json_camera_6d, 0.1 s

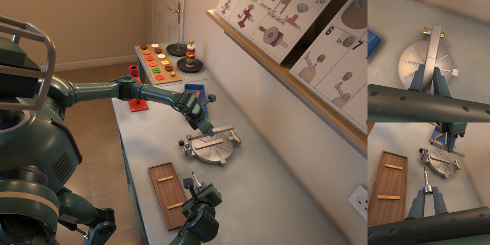R 55 213 834, 4 -17 98, 78 -62 -14, 19. L 108 35 1059, 46 51 73, 37 63 -68, 20. Base. Camera 841, 5 -75 -66
{"right": {"position": [0.055, 0.213, 0.834], "rotation": [-0.630, -0.769, -0.109, 0.776, -0.615, -0.140], "gripper": 0.019}, "left": {"position": [0.108, 0.035, 1.059], "rotation": [0.805, -0.585, -0.100, 0.374, 0.632, -0.678], "gripper": 0.020}, "base": [0.000, 0.000, 0.000]}

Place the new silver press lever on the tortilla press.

{"right": {"position": [0.054, 0.213, 0.834], "rotation": [-0.630, -0.769, -0.109, 0.775, -0.616, -0.141], "gripper": 0.000}, "left": {"position": [0.107, 0.039, 1.063], "rotation": [0.784, -0.617, -0.066, 0.377, 0.558, -0.739], "gripper": 0.000}, "base": [0.000, 0.000, 0.000]}
